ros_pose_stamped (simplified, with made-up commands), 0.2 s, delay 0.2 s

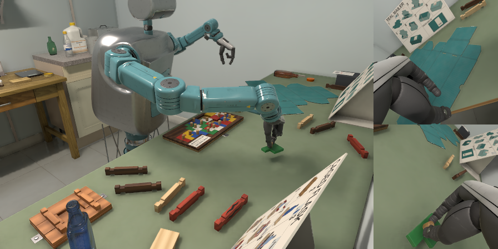R 670 -218 846, 0 -1 -100, 45 89 0, 1, tips 15 36 125, 16 59 126, 7 44 68. L 380 440 973, 0 0 -100, -100 0 0, 12, tips 15 -27 125, 15 -66 126, 6 -44 74. Base. Camera 657 -1071 1310, -30 85 -43, 95 32 -3
right_pose: {position: {x: 0.6698, y: -0.2176, z: 0.8460}, orientation: {x: 0.230, y: 0.973, z: -0.002, w: 0.001}}
right_gripper: {position: 0.0005}
right_thumb: {thumb_x: 0.0147, thumb_y: 0.0359, thumb_z: 0.1251}
right_index: {index_x: 0.0158, index_y: 0.0586, index_z: 0.1258}
right_middle: {middle_x: 0.0066, middle_y: 0.0443, middle_z: 0.0683}
left_pose: {position: {x: 0.3805, y: 0.4397, z: 0.9735}, orientation: {x: 0.707, y: -0.707, z: 0.000, w: 0.001}}
left_gripper: {position: 0.0123}
left_thumb: {thumb_x: 0.0152, thumb_y: -0.0274, thumb_z: 0.1248}
left_index: {index_x: 0.0151, index_y: -0.0660, index_z: 0.1255}
left_middle: {middle_x: 0.0061, middle_y: -0.0436, middle_z: 0.0744}
base: {forward: 0.0000, left: 0.0000, turn_left: 0.000}

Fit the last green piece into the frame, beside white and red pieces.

right_pose: {position: {x: 0.5952, y: -0.1598, z: 0.8604}, orientation: {x: 0.180, y: 0.984, z: -0.001, w: 0.001}}
right_gripper: {position: 0.0000}
right_thumb: {thumb_x: 0.0155, thumb_y: 0.0424, thumb_z: 0.1234}
right_index: {index_x: 0.0167, index_y: 0.0524, index_z: 0.1241}
right_middle: {middle_x: 0.0065, middle_y: 0.0441, middle_z: 0.0680}
left_pose: {position: {x: 0.3806, y: 0.4397, z: 0.9736}, orientation: {x: 0.707, y: -0.707, z: 0.000, w: 0.000}}
left_gripper: {position: 0.0128}
left_thumb: {thumb_x: 0.0153, thumb_y: -0.0272, thumb_z: 0.1248}
left_index: {index_x: 0.0149, index_y: -0.0662, index_z: 0.1254}
left_middle: {middle_x: 0.0065, middle_y: -0.0439, middle_z: 0.0746}
